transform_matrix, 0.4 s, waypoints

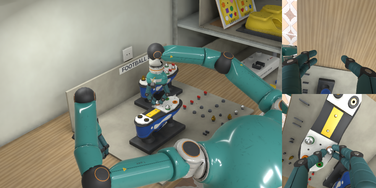R 528 65 171, 0 -1 -100, 68 74 -1, 12, tips 0 -14 145, 12 15 147, -12 15 147. L 349 458 177, 0 -1 -100, 91 41 0, 62, tips 0 40 145, 12 -39 146, -12 -39 147. Base. Camera -741 850 1076, 76 -42 -50, -51 -86 -5
right matrix: -0.736 0.676 -0.001 0.528 0.676 0.736 -0.005 0.065 -0.003 -0.005 -1.000 0.171; gripper: 0.012; thumb: 0.000 -0.014 0.145; index: 0.012 0.015 0.147; middle: -0.012 0.015 0.147
left matrix: -0.406 0.914 0.004 0.349 0.914 0.406 -0.011 0.458 -0.011 -0.001 -1.000 0.177; gripper: 0.062; thumb: 0.000 0.040 0.145; index: 0.012 -0.039 0.146; middle: -0.012 -0.039 0.147
base: 0.000 0.000 0.000

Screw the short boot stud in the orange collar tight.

right matrix: -0.499 0.867 -0.003 0.528 0.867 0.499 -0.005 0.065 -0.003 -0.005 -1.000 0.171; gripper: 0.000; thumb: 0.000 -0.007 0.142; index: 0.012 0.007 0.144; middle: -0.012 0.009 0.144
left gripper: 0.063; thumb: 0.000 0.041 0.145
